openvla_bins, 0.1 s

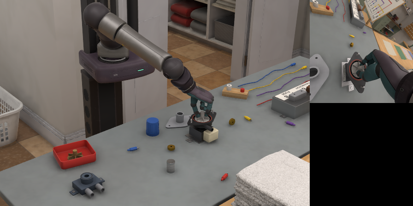R 178 46 1949, 2 89 45, 99 -8 12, 4, tips 15 34 124, 16 61 125, 7 45 62, -10 42 56, -22 42 51. Base. Camera 1014, 0 -89 -45

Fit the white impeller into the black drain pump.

128 128 128 128 128 128 0 128 128 128 128 128 128 128 128 128 128 128 128 128 128 128 128 128 128
